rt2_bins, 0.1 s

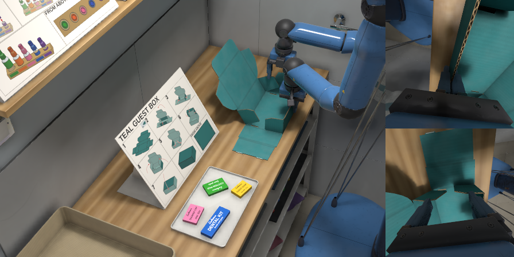R 445 -166 94, 1 -1 -100, -100 -6 -1, 88. L 360 -68 37, 1 -20 -98, 100 3 0, 7. Base. Camera -48 1460 1309, 37 -66 -66, -89 -45 -6

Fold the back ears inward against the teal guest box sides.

0 128 129 127 128 125 128 15 128 128 128 128 128 128 255 128 128 128
